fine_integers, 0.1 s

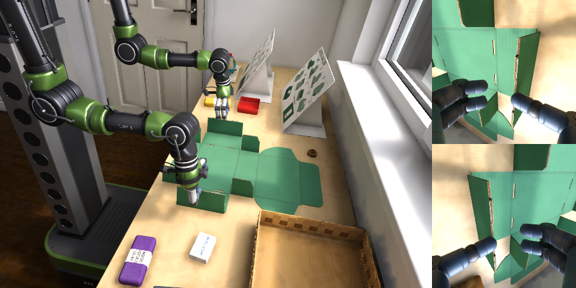R 510 -197 82, 15 49 -86, -9 87 48, 28, tips 0 -17 125, 12 28 131, -12 28 131. L 508 184 82, 15 -48 -86, 9 87 -48, 28, tips 0 17 125, 12 -28 130, -12 -28 130. Base. Camera 650 -796 698, -14 79 -60, 98 21 5
50979,-19739,8249,-796,28728,7539,2831,0,-1732,12450,1152,2808,13070,-1151,2808,13070,50806,18389,8240,714,28773,-7436,2799,0,1693,12482,1152,-2816,13039,-1151,-2816,13039,0,0,0

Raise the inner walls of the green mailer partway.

50764,-19194,7895,-769,28719,7712,3826,0,-2798,13060,1152,2752,13069,-1151,2752,13069,50571,17901,7884,677,28758,-7628,3746,0,2758,13036,1151,-2854,13037,-1152,-2854,13037,-3,0,1
